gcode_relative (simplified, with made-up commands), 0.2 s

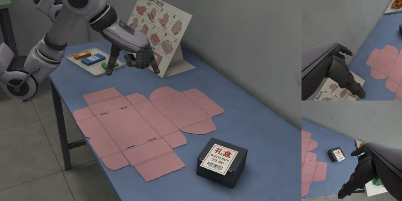R 570 -250 382, 0 0 -100, 100 0 0, 72, tips 15 -12 123, 26 105 125, 5 44 75, -11 40 66, -27 38 59. L 578 280 424, 0 0 -100, -100 0 0, 71, tips 15 12 123, 26 -104 124, 5 -44 75, -11 -40 66, -27 -38 60. Base. Camera 617 -1031 802, 0 84 -54, 100 1 0

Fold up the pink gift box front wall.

T1 G91 G1 X-19.6 Y15.2 Z-36.1 A0.9 B-2.0 C6.5 S63.5
T1 M100 (thumb) 0.0 6.7 0.9
T1 M100 (index) -1.0 -6.2 1.1
T2 G91 G1 X0.7 Y-18.9 Z-40.1 A-3.0 B0.9 C-3.0 S71.1
